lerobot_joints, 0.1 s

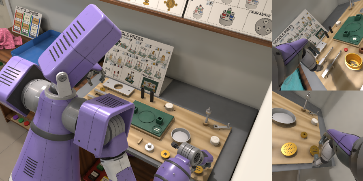R joints -4 30 32 121 30 -72 16, 339 -452 44, 0 0 -100, 91 -41 0, 28, tips 15 17 110, 16 76 110, 6 44 73, -10 40 65. L joints 45 44 -18 123 48 -85 14, 468 197 161, 0 1 -100, -91 42 0, 45, tips 15 -17 124, 24 -77 125, 6 -77 125, -10 -40 66. Torso joints 472. Base. Camera -414 -585 1100, 65 39 -65, 52 -85 1
{"right_j1.pos": -4.2, "right_j2.pos": 30.4, "right_j3.pos": 32.2, "right_j4.pos": 120.7, "right_j5.pos": 30.0, "right_j6.pos": -71.8, "right_j7.pos": 16.2, "right_grip.pos": 29, "right_thumb_x.pos": 15.3, "right_thumb_y.pos": 17.1, "right_thumb_z.pos": 109.6, "right_index_x.pos": 15.8, "right_index_y.pos": 76.1, "right_index_z.pos": 109.5, "right_middle_x.pos": 6.0, "right_middle_y.pos": 44.0, "right_middle_z.pos": 72.9, "right_ring_x.pos": -10.1, "right_ring_y.pos": 40.2, "right_ring_z.pos": 64.7, "left_j1.pos": 45.2, "left_j2.pos": 44.0, "left_j3.pos": -18.4, "left_j4.pos": 122.6, "left_j5.pos": 48.3, "left_j6.pos": -85.1, "left_j7.pos": 13.8, "left_grip.pos": 47, "left_thumb_x.pos": 15.2, "left_thumb_y.pos": -17.0, "left_thumb_z.pos": 124.2, "left_index_x.pos": 23.6, "left_index_y.pos": -76.7, "left_index_z.pos": 125.4, "left_middle_x.pos": 5.9, "left_middle_y.pos": -76.8, "left_middle_z.pos": 125.2, "left_ring_x.pos": -9.6, "left_ring_y.pos": -40.0, "left_ring_z.pos": 65.6, "t1.pos": 471.9, "forward.pos": 0.0, "left.pos": 0.0, "turn_left.pos": 0.0}

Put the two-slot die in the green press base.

{"right_j1.pos": -4.1, "right_j2.pos": 30.0, "right_j3.pos": 31.5, "right_j4.pos": 120.0, "right_j5.pos": 29.4, "right_j6.pos": -70.8, "right_j7.pos": 16.0, "right_grip.pos": 31, "right_thumb_x.pos": 15.3, "right_thumb_y.pos": 15.1, "right_thumb_z.pos": 109.6, "right_index_x.pos": 15.8, "right_index_y.pos": 79.1, "right_index_z.pos": 110.5, "right_middle_x.pos": 6.0, "right_middle_y.pos": 43.0, "right_middle_z.pos": 72.9, "right_ring_x.pos": -10.1, "right_ring_y.pos": 40.2, "right_ring_z.pos": 65.7, "left_j1.pos": 45.2, "left_j2.pos": 44.0, "left_j3.pos": -18.4, "left_j4.pos": 122.7, "left_j5.pos": 48.3, "left_j6.pos": -85.1, "left_j7.pos": 13.9, "left_grip.pos": 49, "left_thumb_x.pos": 15.3, "left_thumb_y.pos": -16.2, "left_thumb_z.pos": 124.0, "left_index_x.pos": 23.8, "left_index_y.pos": -77.2, "left_index_z.pos": 125.6, "left_middle_x.pos": 5.8, "left_middle_y.pos": -77.6, "left_middle_z.pos": 125.4, "left_ring_x.pos": -9.7, "left_ring_y.pos": -40.6, "left_ring_z.pos": 66.4, "t1.pos": 471.9, "forward.pos": 0.0, "left.pos": 0.0, "turn_left.pos": 0.0}
